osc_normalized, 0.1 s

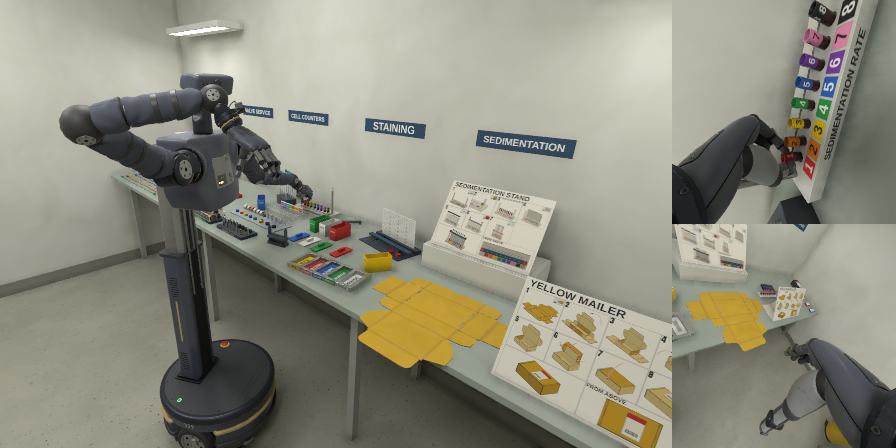R 424 -331 533, 0 0 -100, 100 0 0, 96, tips 15 -12 123, 21 106 124, 4 106 125, -13 107 122, -28 104 102. L 133 917 56, -31 46 -83, -82 -57 -1, 3, tips 16 -34 124, 16 -60 125, 6 -45 63, -10 -43 56, -22 -42 51. Base. Camera 877 -1247 777, -22 91 -36, 97 25 2

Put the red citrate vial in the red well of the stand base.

[0.000, 0.000, 0.000, 0.000, 0.000, 0.000, -1.00, 0.000, 0.000, 0.000, 0.000, 0.000, 0.000, 0.000, 0.000, 0.000, 0.000, 0.000, 0.000, 0.000, 0.000, 0.000, 0.000, 0.000, 0.000, 0.000, 0.000, 0.000, 1.00, -0.003, 0.023, 0.007, -0.010, -0.028, 0.014, 0.000, 0.000, 0.000, 0.000, 0.000, 0.000, 0.000, 0.000, 0.000, 0.000, 0.000, 0.000]
